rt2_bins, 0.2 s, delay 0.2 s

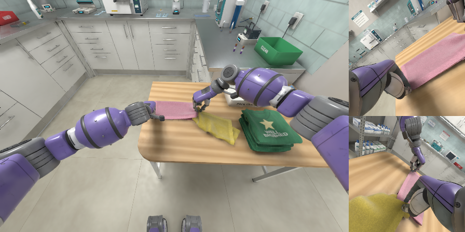R 562 -128 851, 0 0 -100, -1 100 0, 0, tips 15 37 123, 16 55 124, 7 45 63, -10 43 56. L 547 111 819, 14 0 -99, -99 1 -14, 0, tips 15 -41 123, 17 -52 124, 6 -45 63, -10 -42 56. Base. Head 0 52. Camera 161 0 1309, 62 0 -78, 0 -100 0

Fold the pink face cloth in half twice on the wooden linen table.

0 128 128 128 128 128 128 255 128 128 128 128 128 128 128 128 128 128 128 128 132 126 136 128 128 128 255 128 128 128 128 128 128 128 128 128 128 128 128 128 128 128 128 128
